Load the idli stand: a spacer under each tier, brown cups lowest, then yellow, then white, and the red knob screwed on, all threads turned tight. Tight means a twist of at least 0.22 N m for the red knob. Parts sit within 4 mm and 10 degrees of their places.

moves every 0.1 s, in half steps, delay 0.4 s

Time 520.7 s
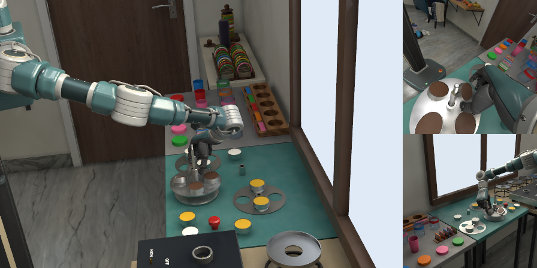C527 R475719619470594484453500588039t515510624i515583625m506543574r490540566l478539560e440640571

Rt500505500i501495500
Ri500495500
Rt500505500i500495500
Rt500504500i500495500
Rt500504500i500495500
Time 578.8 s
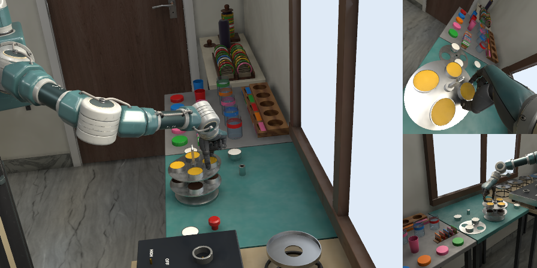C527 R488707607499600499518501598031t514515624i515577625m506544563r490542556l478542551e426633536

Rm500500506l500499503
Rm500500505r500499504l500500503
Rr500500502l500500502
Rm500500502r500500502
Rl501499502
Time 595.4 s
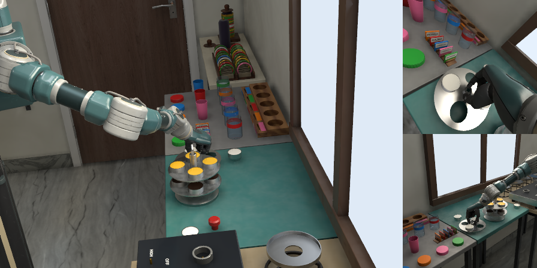C527 R476729654492598515587500549008t515531624i515562625m507545563r490543556l478542551e436645563

R496450502500504500500
R496438502498506501500
R496426500498508501500
R496418500500512500500
R496416497500514500500e505462488
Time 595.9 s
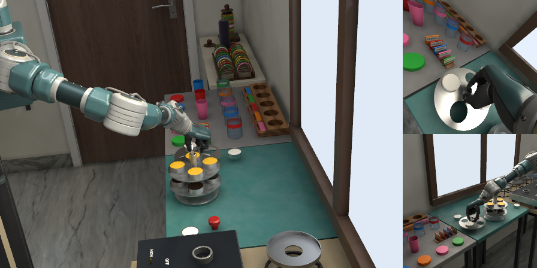C527 R476723654492598515587500549008t515531624i515562625m507545563r490543556l478542551e437642561

R497418495500514500500e504458486
R500416491500514500500e502458483
R499420485500514500500e499462480
R500424479500514500500
R501430472500514500500
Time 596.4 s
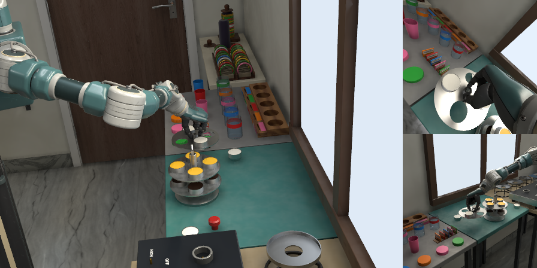C527 R476706653493599516591500541008t515531624i515562625m507545563r490543556l478542551e438634558

R504440464500512500500
R504452452498512501500
R507466440498512501500
R510476429500514500500
R511488422500514500500e467490445
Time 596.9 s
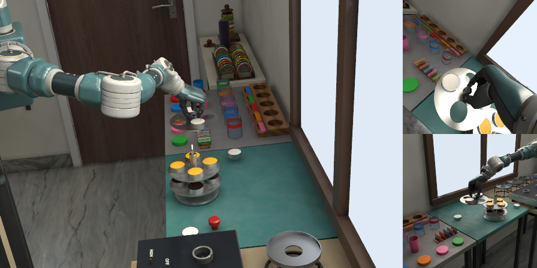C527 R476687649495598517596500530008t515531624i515562625m507545563r490543556l478542551e437625553

R510498420500512500500e464488444
R509502423500510500500
R509504423500508500500
R510506425
R509510432
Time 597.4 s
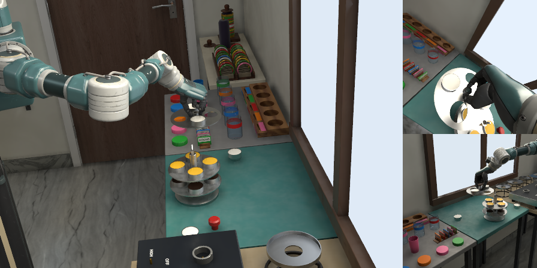C527 R479679633497598517598500519008t515531624i515562625m507545563r490543556l478542551e431621541

R508512442
R505510457
R503508471
R501506484
R499502494
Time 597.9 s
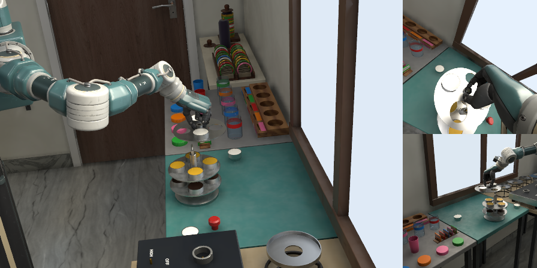C527 R482681614498598517599500513008t515531624i515562625m507545563r490543556l478542551e421621529

hold
hold
hold
hold
hold
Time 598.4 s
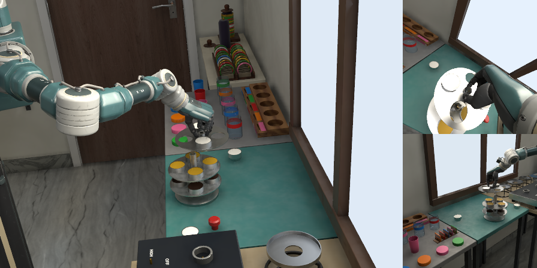C527 R483683607498598517599500513008t515531624i515562625m507545563r490543556l478542551e418621525

hold
R496498500
R490500498501500497500
R486500498500500496500
R483500498
R484500499
R486502498
R486502498500498500500
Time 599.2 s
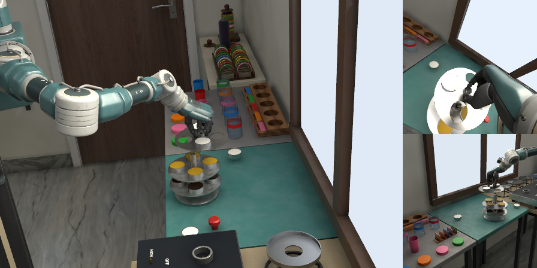C527 R483684607498598517599499513008t515531624i515562625m507545563r490543556l478542551e417621525

R486500498
R484500499
R484500499
R486502498
R486502498
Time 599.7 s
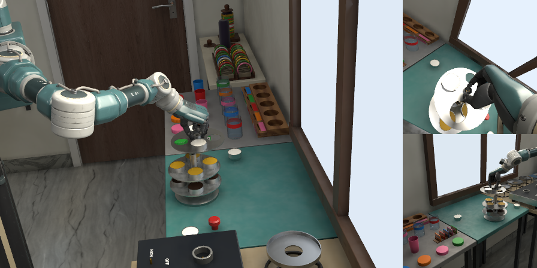C527 R480684606499599517599498514008t515531624i515562625m507545563r490543556l478542551e415621523

R486502498
R487502500
R488504499
R491508500
R494510501
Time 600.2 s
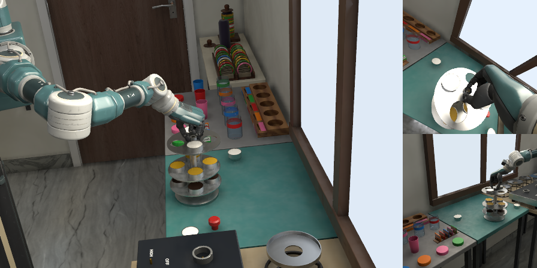C527 R477685605499598517599498514008t515531624i515562625m507545563r490543556l478542551e414621522

R496510502
R496510502
R496510502
R496510502
R498510501
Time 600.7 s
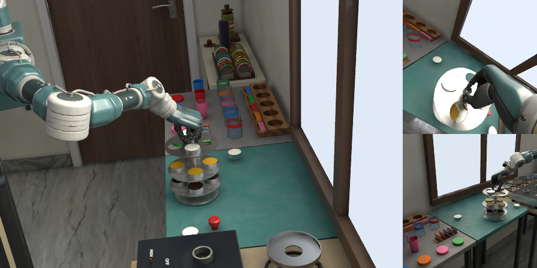C527 R475688605499599517599498514008t515531624i515562625m507545563r490543556l478542551e413622521

R498510501
R497510499
R496510500
R496510502
R497508504
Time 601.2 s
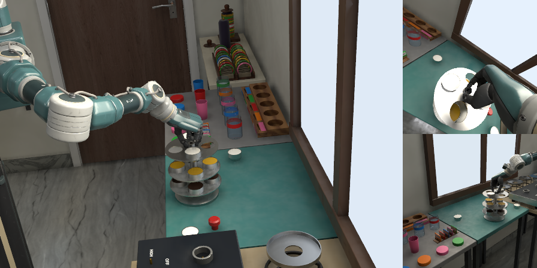C527 R475691605499599517599498514008t515531624i515562625m507545563r490543556l478542551e413623522

R496508502
R496506502
R496504502
R496504502
R498504501
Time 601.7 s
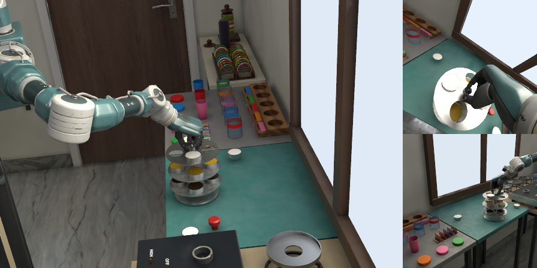C527 R475694605499599517599498514008t516531624i515562625m507545563r490543556l478542551e414624522

hold
hold
hold
Rt500511497i502488496
R496498500t500504499i501496499
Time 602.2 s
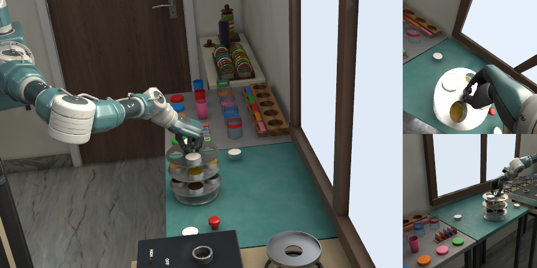C527 R475695605499598517599498514008t516531624i515562625m507545563r490543556l478542551e414624522

Rt500499500i500501500
Rt500499500i500501500
Rt500498500i500501500
R498498501t500498500i500502500
Rt500495500i500505500m500500502r500499501l500499501
Rt500495500i500506500m500499505r500499502
Rt500496500m500498507r500498506l501498505
Rm500499507r500499504l501499504
Rt500499500m500500506r500499506l501499506
Rr500499505
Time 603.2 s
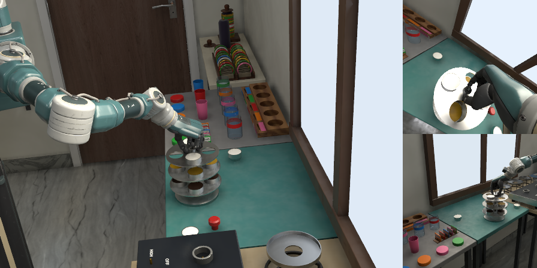C527 R475695605499599517599498514014t515527624i515567625m507545563r490543556l478542551e414624522

Rl500499504
Rl500500502
Rr500500501
hold
hold
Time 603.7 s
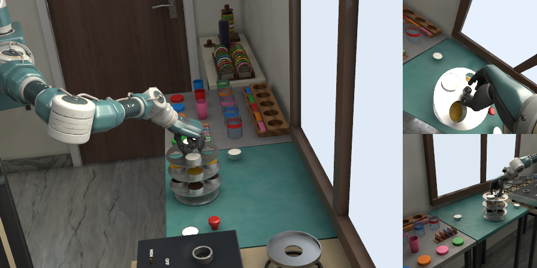C527 R475695605499599517599498514019t515523624i515571625m507544573r490541564l479539558e414624522

R499478503499498503500
R503456505t500496500i500504500e503480501
R516438521499492503500t500490500i500509500
R528442544496486500500t500486500i500513500
R546460575493478499500
R559486600492470497500
R567514614492464497500
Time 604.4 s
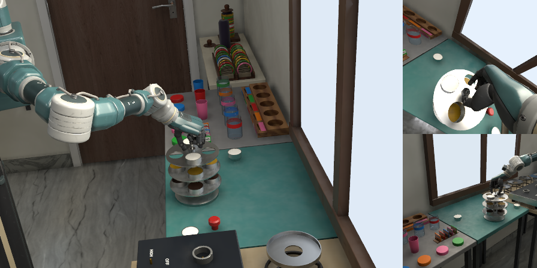C527 R475691605498599517599500515020t515522624i515572625m507544574r490540566l478539560e414623522

R565534615491460496500e573514604
R560552611491460496500e566518612
R558564607492458493500e553528614
R555578600494460492500e544540619
R551588593494462492500
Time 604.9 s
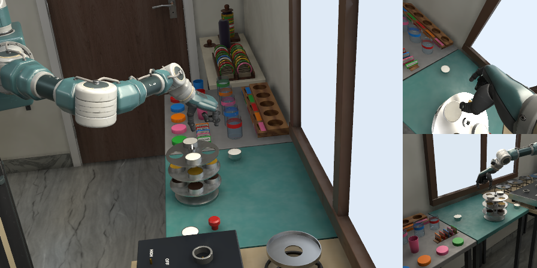C527 R488685624495599511594501535040t515509624i515585625m507544574r490540566l478539560e428622537

R542596575494466492500
R531596558496472493500
R515580533497480495500
R506556515498488496500
R499530503
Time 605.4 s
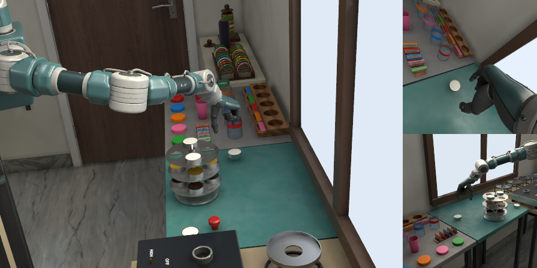C527 R503702649496600503576501565041t515508624i515585625m507544574r490540566l478539560e442629566

R497514499501498497500
R497504499
hold
R496500502
hold
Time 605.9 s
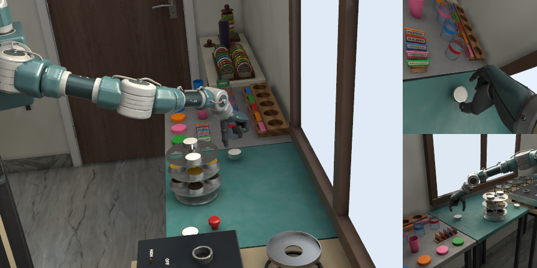C527 R508719658499600500565501576041t515508624i515585625m507544574r490540566l478539560e442640582

hold
hold
hold
hold
R496498500
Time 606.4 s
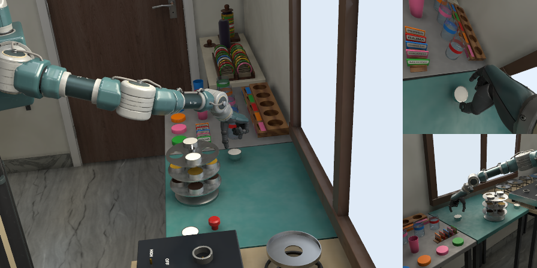C527 R508720658500600500564500576041t515508624i515585625m507544574r490540566l478539560e441641582

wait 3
R497514499
R498530496
R496542497
R497538499499502498500t500504500i500496500
R496532502t500506500i500494500e495516521
R496522502
R498510501500500500500t500504500i500495500
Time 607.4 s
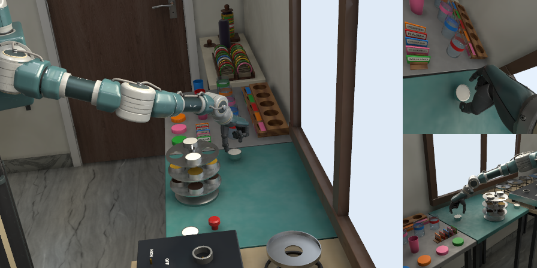C527 R508724657500600500564500576041t515508624i515585625m507544574r490540566l478539560e441643582

Rt500503500i500495500
R496498500t500503500i500495500
Rt500503500i500496500
Rt500502500i500498500
Rt500506499i500494499m500500499r500500498l501500498
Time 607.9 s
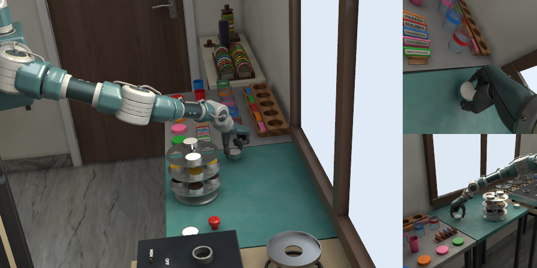C527 R508730657500600500565500576031t515514624i515578625m507544574r490540566l478539560e440647586

Rt501511499i501490498m500500497r500500497
Ri501489498l501500497
Rt501512499i501489499m500500497r500500497
R496488500m500500497r500500497l501500497
R496470500m500500497r500500497
R495442496500496500500i501488498m500500497r500500497l500500498
R493416490500492500500m500500497r500500497l500500498
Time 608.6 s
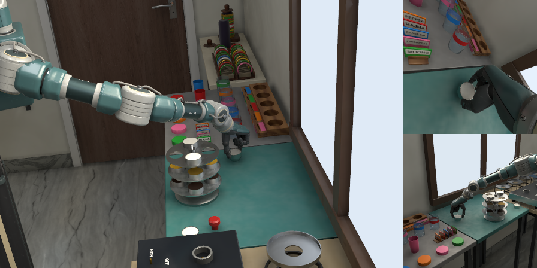C527 R508730657500600500565500576028t515516624i515575625m507544571r490540563l479539558e440647586

R489392479500486500500e512442446
R481380465500480500500m500500497r500501498l500501498
R475380448500474500500
R468386431501470502500
R462400414499468503500t500511498m500501498r499501499l500501499
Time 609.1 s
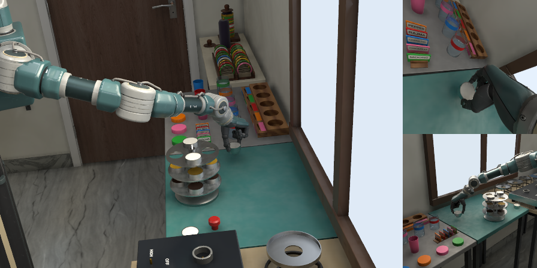C527 R508720656500600500563500578028t515517624i515575625m507544567r491540559l479539554e441641580

R459414400499468503500
R453436389501470502500e461478405
R451454381501470502500r500502499l500501499e453480405
R451478386500474500500
R457502396498478501500
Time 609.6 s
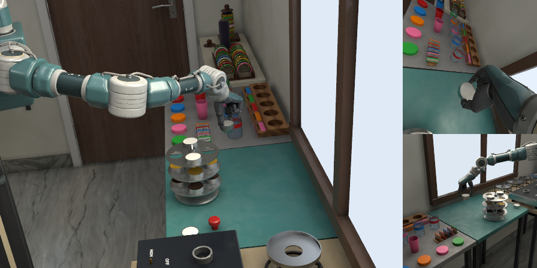C527 R502692642501600500545500589028t515517624i515575625m507544563r490541557l479541552e439628559

R465520421499484503500
R480528454499490503500
R490526481
R495516494500498500500
R495504498500498500500
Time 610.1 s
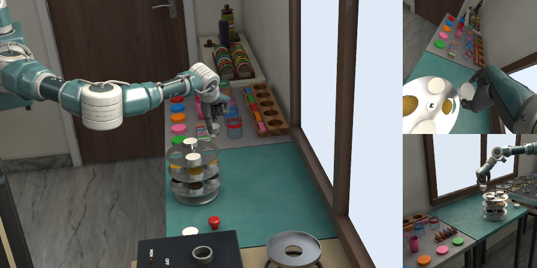C527 R491683614501600500523500597028t515517624i515575625m507545562r490543556l478542551e428625536

R496500500
hold
hold
hold
hold
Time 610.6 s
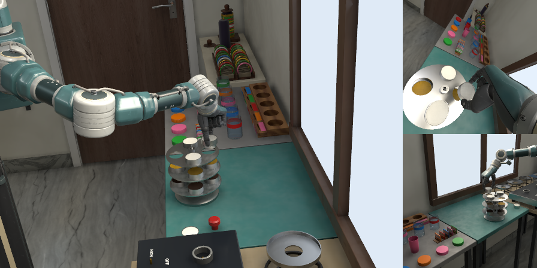C527 R489688607500600500518500598028t515517624i515575625m507545562r490543556l478542551e424626533

R496500500
R494502501
R491506500
R491508500
R493510499
R496510500
R496510502
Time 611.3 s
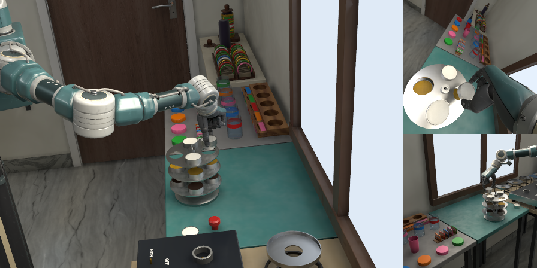C527 R488689607500600500518500598028t515517624i515575625m507545562r490543556l478542551e424626533

R496508502
R496508502
R498510501
R498510501
R496510502
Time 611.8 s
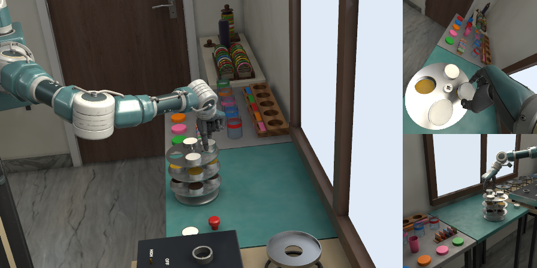C527 R487691607500600500518500598028t515517624i515575625m507545562r490543556l478542551e424627533

R496506502t500506499i501494499
Rt500499500i500499500
Ri500501500
Rt500499500i500502500
Rt500499500i500502500
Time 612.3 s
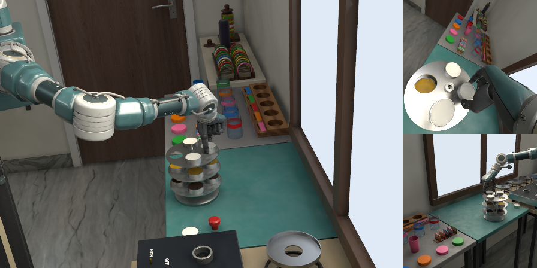C527 R487694607500600500518500598028t515517624i515575625m507545562r490543556l478542551e424628533

Rt500497500i500503500
Rt500494500i500507500m500499504r500498504l500498503
Rt500496500i500506500m500498507
Rm500499509r500498507l501498506
hold
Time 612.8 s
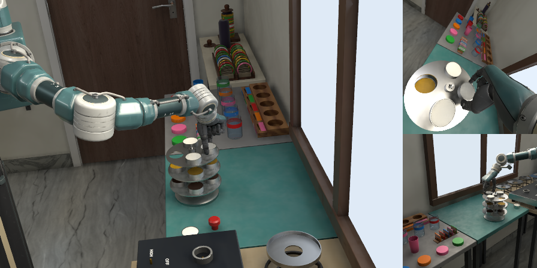C527 R487694607500600500518500598032t515514624i515578625m507545562r490543556l478542551e424629533

Rm499500505
Rr500500502l500500502
Rm500500502r500500502l500500502
Rr500500502
Rl500500501
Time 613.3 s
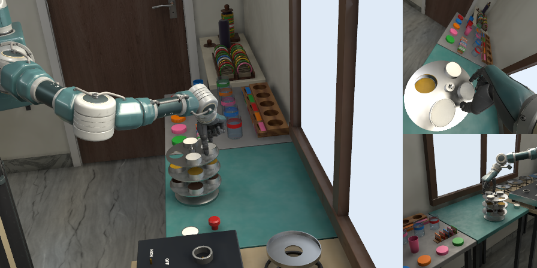C527 R487694607500600500518500598039t514510624i515584625m507543572r490541563l479539557e424629533

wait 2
R498482496
R500466487t500499500i500501500
R506458463500504500500
R508468437500510500500l501500501
R508490408500516500500e467486463
R500512389500520500500e456486455
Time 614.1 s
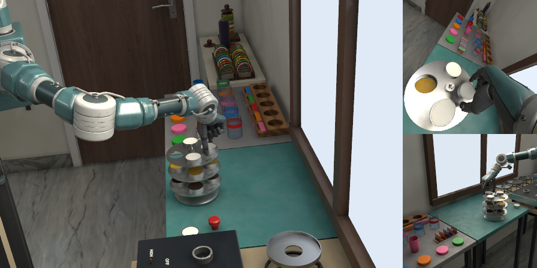C527 R487694607500600500518500598039t515510624i515584625m506543574r490541565l478539559e424628533

R489532379500522500500
R479542382500524500500
R467552386498522501500
R459558393497518499500
R451564402499512498500
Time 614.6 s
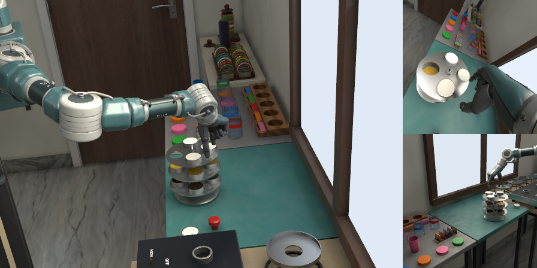C527 R489689589500600500527500596040t515509624i515585625m506543574r490541566l479539560e417625525

R444568410
R444572423
R451570440
R466558466
R480542483
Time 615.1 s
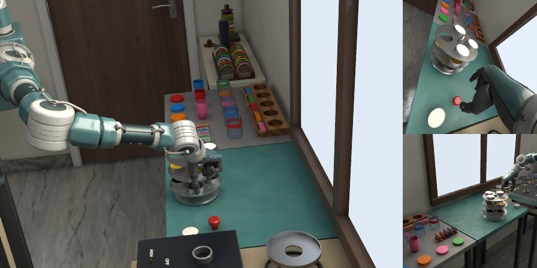C527 R482702561500600500543500590040t515509624i515585625m506543574r490541566l479539560e402623514

R489524497
R493510499
hold
hold
hold
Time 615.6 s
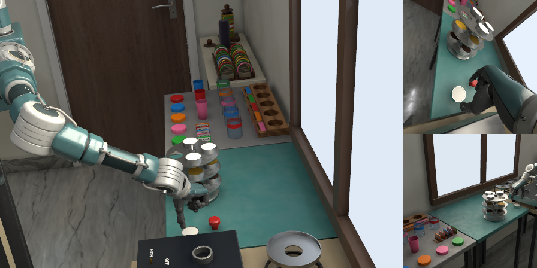C527 R472718548500600500543500590040t515509624i515585625m506543574r490541566l479539560e398624512

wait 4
R497498504
hold
hold
hold
R499514503
R500530504
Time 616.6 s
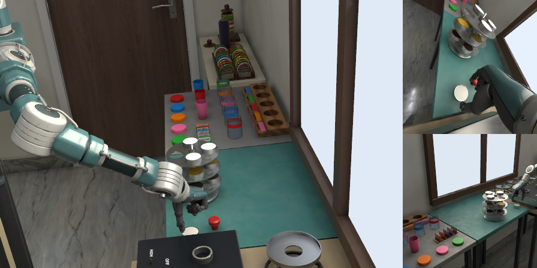C527 R471719548500600500543500590040t515509624i515585625m506543574r490541566l479539560e398624512

R500542504
R499540503t500503500i500498500
R498532501500498500500t500505500i500495500
R496522502
R497510504500500500500t500504500i500495500
Rt500503500i500495500
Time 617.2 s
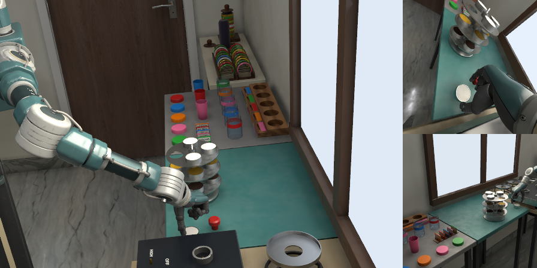C527 R472724548500600500543500590040t515509624i515585625m506543574r490541566l479539560e400627513

Rt500503500i500495500
Rt500504500i500495500
Rt500499500i500499500
Rt501504500i501495499m500500499l500500499
Rt501509499i501491498m500500497r500500497l500500497
